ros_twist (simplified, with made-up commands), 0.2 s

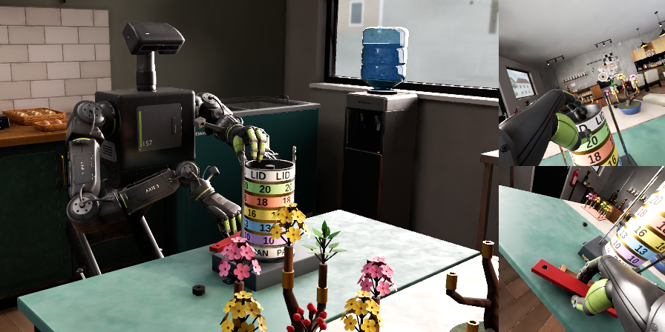R 465 12 25, 9 17 -98, 94 32 14, 27, tips 15 25 125, 23 67 125, 6 67 126, -10 40 66, -22 39 60. L 592 -35 274, 66 -36 -65, -72 -7 -69, 28, tips 15 -26 124, 24 -70 125, 6 -68 125, -10 -41 62, -21 -40 55. Base. Camera 1698 -976 587, -75 63 -22, 64 77 1

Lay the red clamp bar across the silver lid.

right_twist: {linear: {x: 0.000, y: 0.000, z: 0.000}, angular: {x: 0.00, y: 0.00, z: 0.00}}
right_gripper: {position: 0.010}
right_thumb: {thumb_x: 0.000, thumb_y: 0.007, thumb_z: 0.000}
right_index: {index_x: 0.000, index_y: -0.008, index_z: 0.000}
right_middle: {middle_x: 0.000, middle_y: -0.008, middle_z: 0.000}
right_ring: {ring_x: 0.000, ring_y: 0.000, ring_z: 0.000}
right_little: {little_x: 0.000, little_y: 0.000, little_z: 0.000}
left_twist: {linear: {x: -0.018, y: -0.003, z: 0.110}, angular: {x: 0.00, y: 0.00, z: 0.00}}
left_gripper: {position: 0.026}
left_thumb: {thumb_x: 0.000, thumb_y: 0.000, thumb_z: 0.000}
left_index: {index_x: 0.000, index_y: 0.000, index_z: 0.000}
left_middle: {middle_x: -0.002, middle_y: 0.005, middle_z: -0.001}
left_ring: {ring_x: 0.000, ring_y: 0.000, ring_z: 0.000}
left_little: {little_x: 0.000, little_y: 0.000, little_z: 0.000}
cmd_vel: {linear: {x: 0.000, y: 0.000}, angular: {z: 0.00}}
